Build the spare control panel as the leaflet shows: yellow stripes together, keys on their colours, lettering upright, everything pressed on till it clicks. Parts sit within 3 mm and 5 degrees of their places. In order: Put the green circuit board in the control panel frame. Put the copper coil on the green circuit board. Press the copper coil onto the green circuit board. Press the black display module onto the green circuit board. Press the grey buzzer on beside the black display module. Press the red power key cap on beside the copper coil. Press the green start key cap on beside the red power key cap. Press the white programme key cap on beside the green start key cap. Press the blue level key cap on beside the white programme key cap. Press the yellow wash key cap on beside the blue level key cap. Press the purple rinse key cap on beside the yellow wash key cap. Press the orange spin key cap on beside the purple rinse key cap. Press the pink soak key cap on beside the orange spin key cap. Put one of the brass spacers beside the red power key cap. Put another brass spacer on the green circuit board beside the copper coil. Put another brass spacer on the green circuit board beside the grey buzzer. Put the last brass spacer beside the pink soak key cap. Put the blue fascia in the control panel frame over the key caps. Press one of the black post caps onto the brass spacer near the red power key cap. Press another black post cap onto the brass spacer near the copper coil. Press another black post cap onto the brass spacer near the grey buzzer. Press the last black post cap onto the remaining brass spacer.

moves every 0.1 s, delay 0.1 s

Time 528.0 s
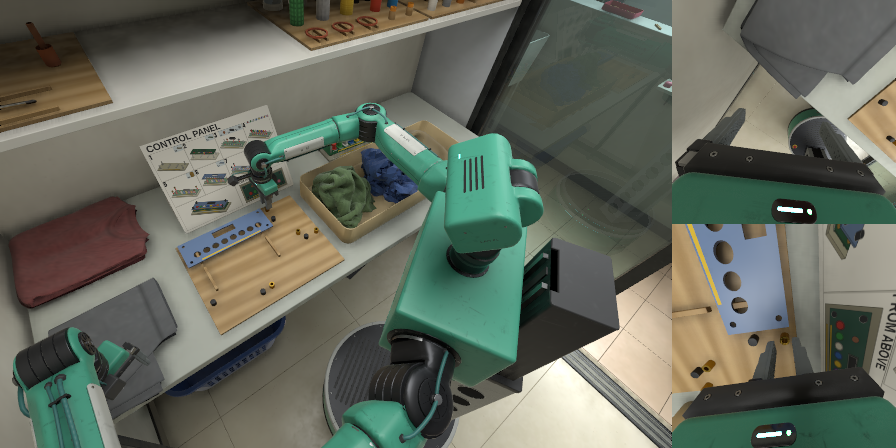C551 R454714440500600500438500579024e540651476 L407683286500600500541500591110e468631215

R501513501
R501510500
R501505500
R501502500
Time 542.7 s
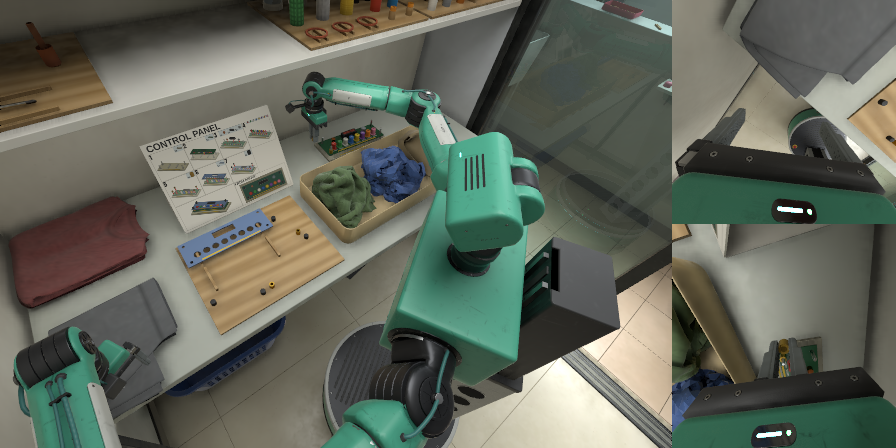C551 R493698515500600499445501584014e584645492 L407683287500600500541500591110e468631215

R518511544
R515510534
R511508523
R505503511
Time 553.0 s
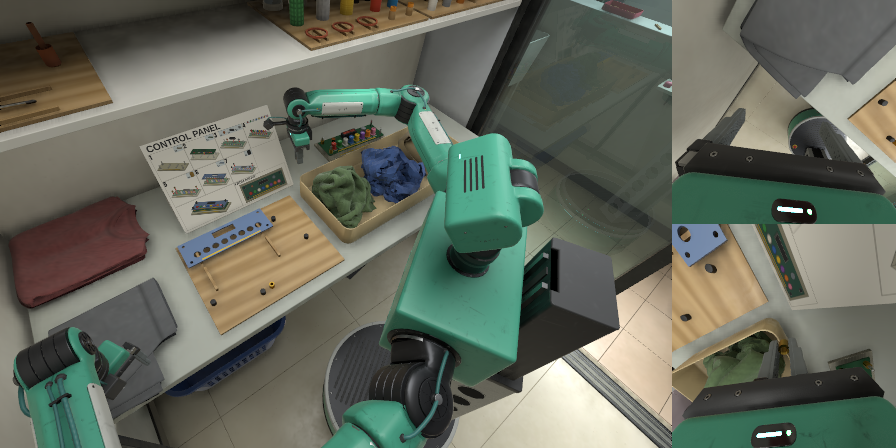C551 R481689474500600499465501594015e573641490 L407684287500600500541500591110e468631215

R523500553500497500500
R527501551500498500500
R531502549501498500500
R534503547501497500500e525502502
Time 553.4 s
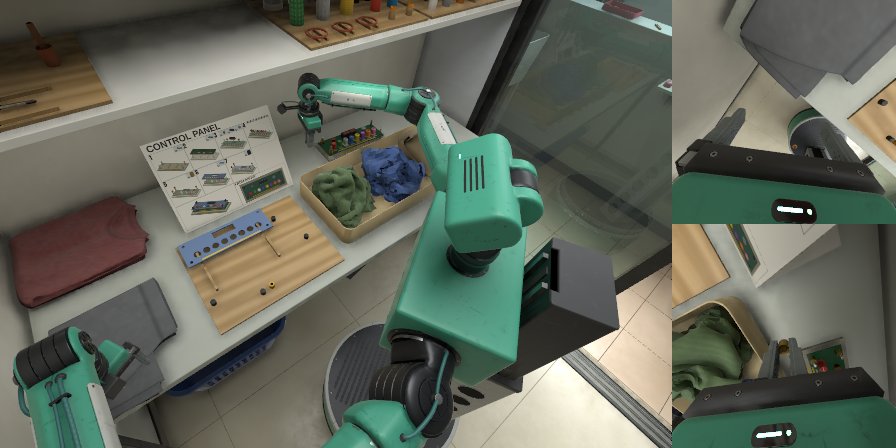C551 R490689497500600499461500592015e583643491 L407683287500600500541500591110e468631215

R535504546500497500500e525502501
R537505545500497500500e521503501
R538506543500497500500e522505500
R539507542501497500500e522502499
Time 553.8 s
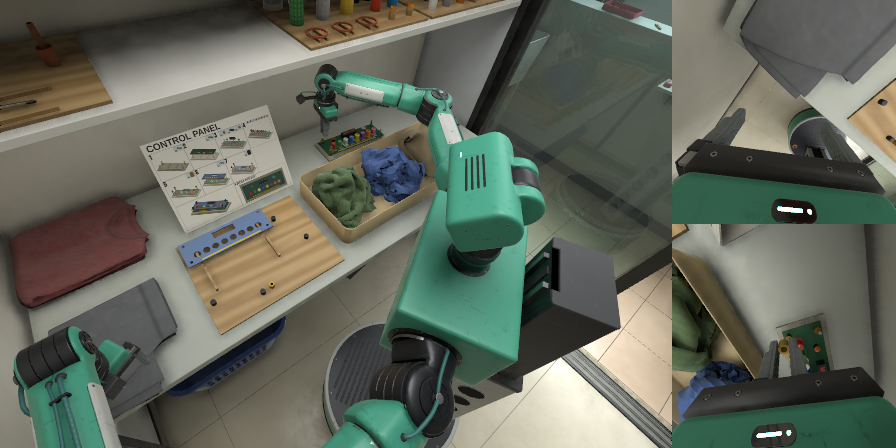C551 R504691516500600499457500590015e594645492 L407683287500600500541500591110e468631215

R540507541501497500500e520503499
R542507540500497500500
R542507540500497500500
R542508540501497500500
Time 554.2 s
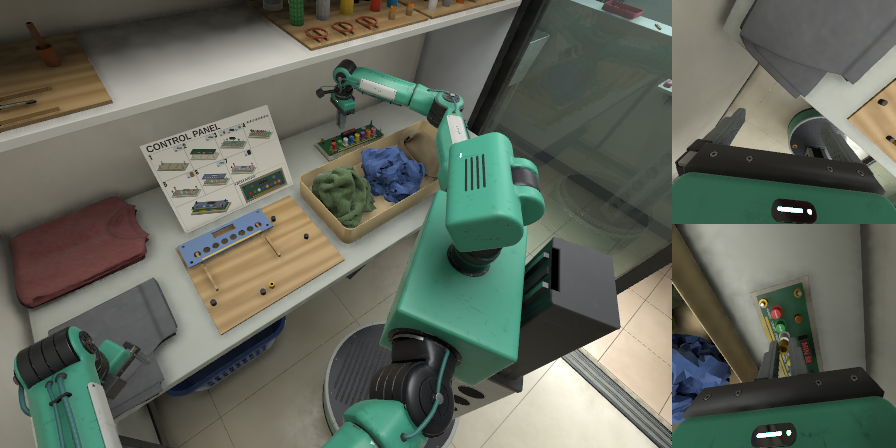C551 R518694532500600500453500588015e604646492 L407683287500600500541500591110e468631215

R541508539501497500500
R541508539
R541508539500498499500
R541508538500497499500
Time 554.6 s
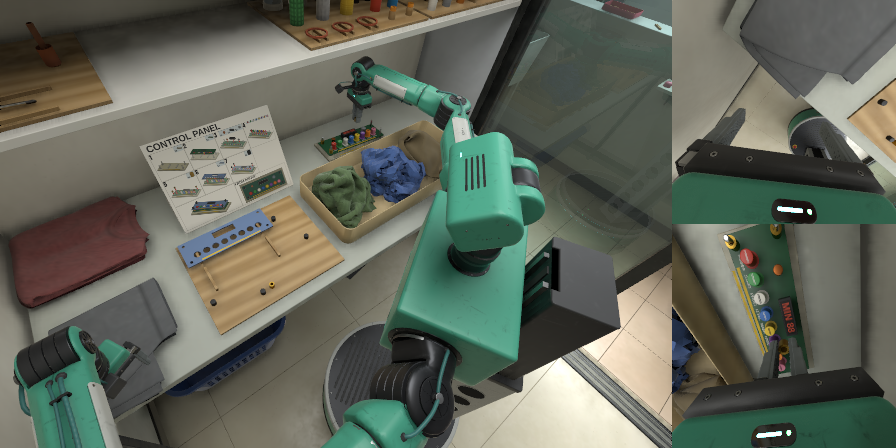C551 R537699551499600500449500586015e609648491 L407683287500600500541500591110e468631215

R538507536501497500500
R530507528501498500500
R520506519501498500500
R510503508
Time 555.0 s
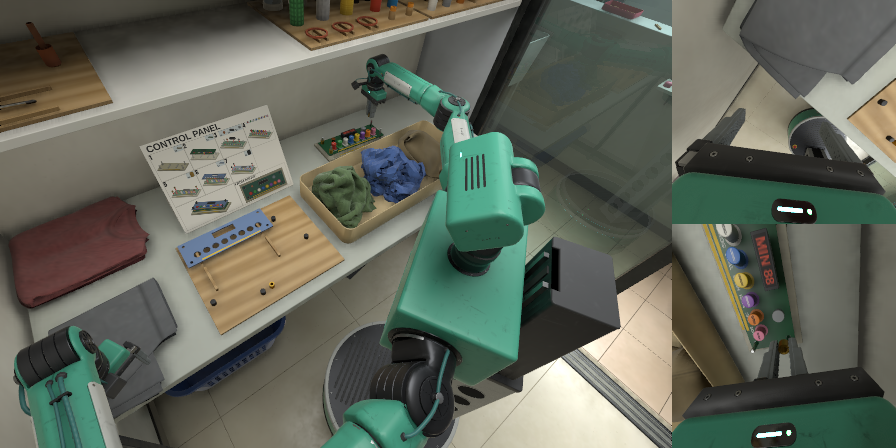C551 R552702565500600500447500585015e609649491 L407683287500600500541500591110e468631215

hold
R501498499
R500498499
hold
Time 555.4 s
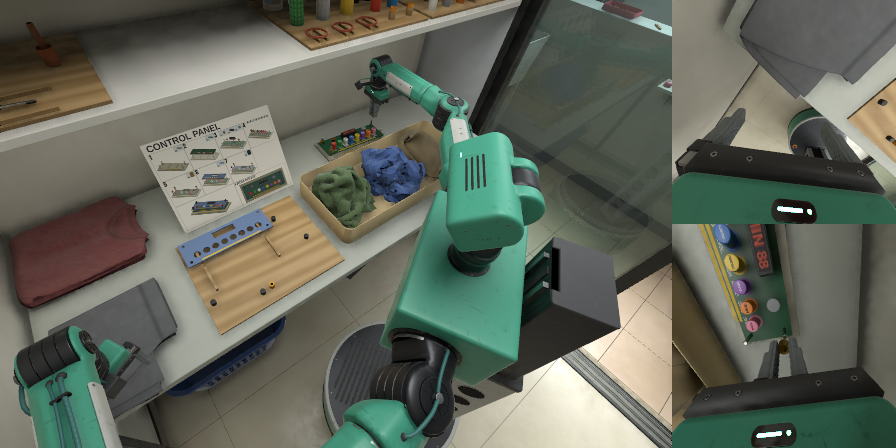C551 R555703569500600500445500584015e608649491 L407683287500600500541500591110e468631215

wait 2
R500498498
R500498497
hold
R500498498
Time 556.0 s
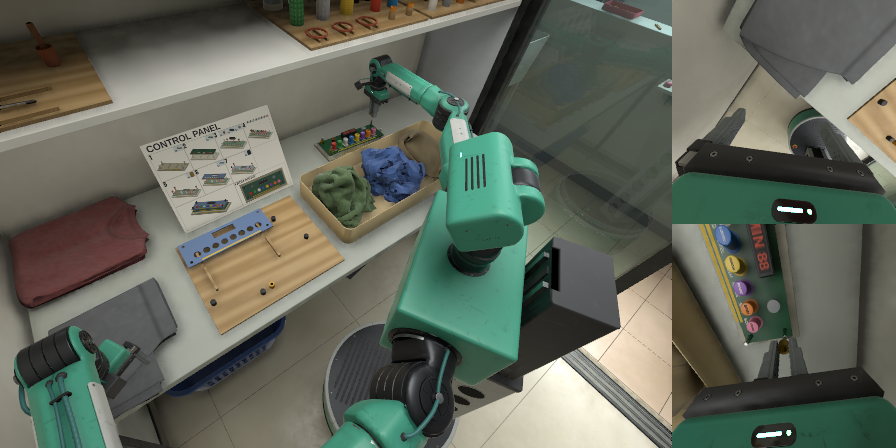C551 R555703568500600500445500584015e608649491 L407683287500600500541500591110e468631215

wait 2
R501504500
R501509501
R501510501
R501509500
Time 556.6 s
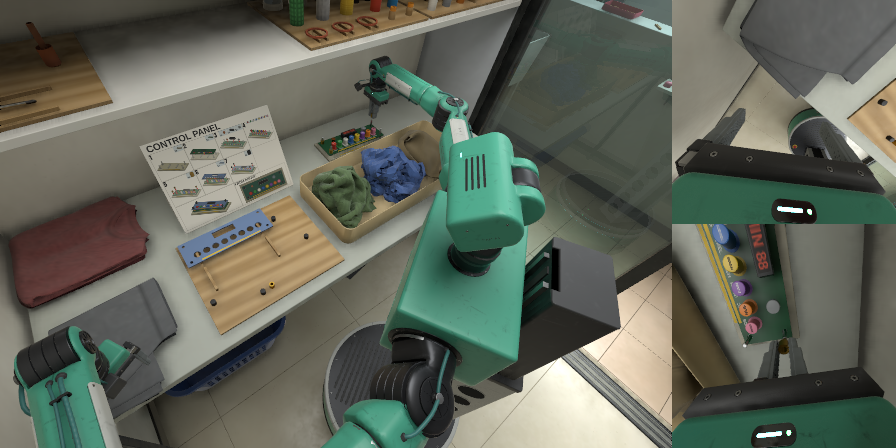C551 R555705569500600500445500584015e608650491 L407683287500600500541500591110e468631215

R501507499
R501506499
R500507498
R500511498e496500501
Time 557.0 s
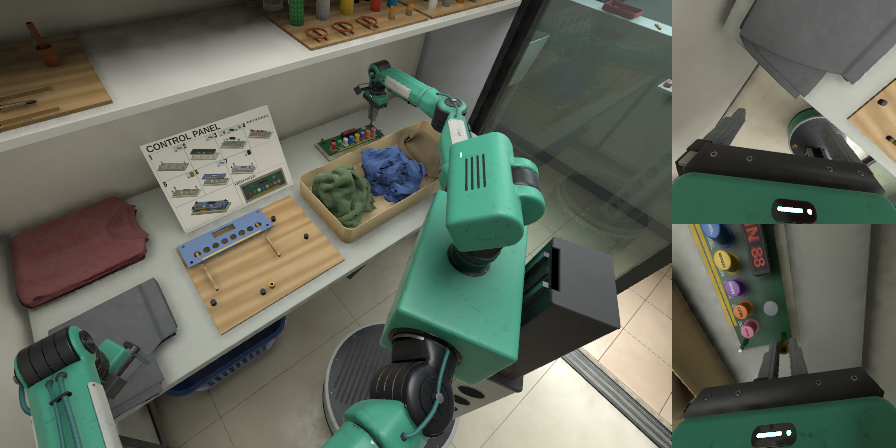C551 R555709569500600500445500584015e607651491 L407683287500600500541500591110e468631215

R501513499
R501513499
R501511499
R500508499
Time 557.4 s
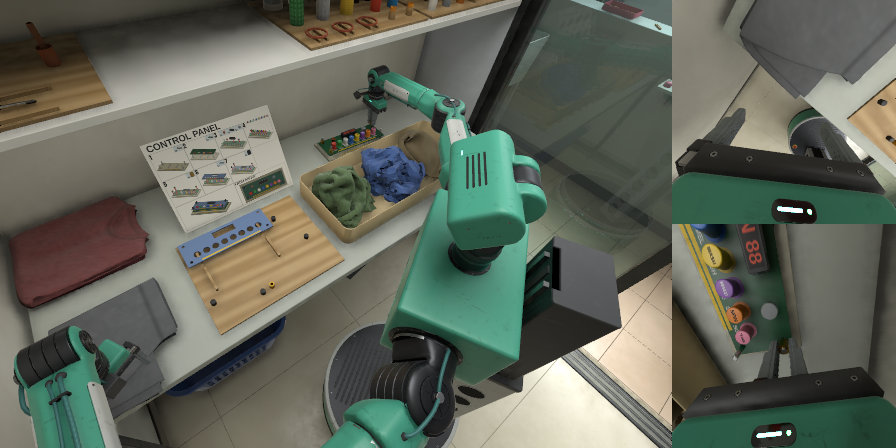C551 R555715569500600500445500584015e607651491 L407683287500600500541500591110e468630215

R500504499
hold
hold
hold
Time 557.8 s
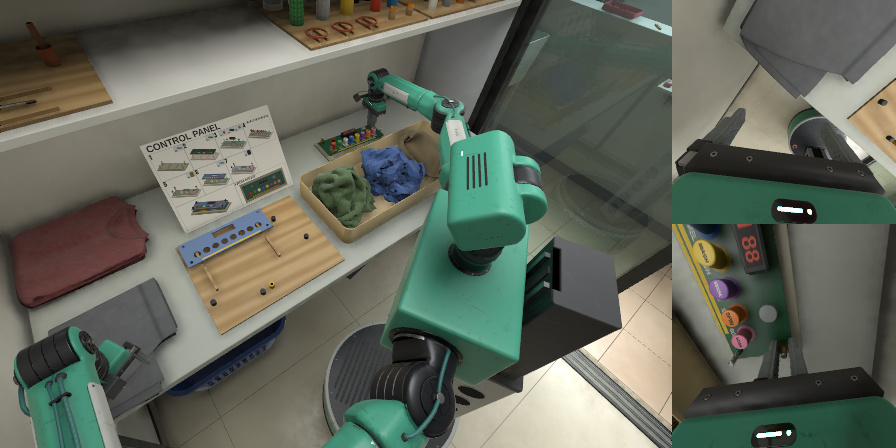C551 R555717569500600500445500584015e607652492 L407683287500600500541500591110e468630215

R500501499500500500511
hold
R501500499
hold
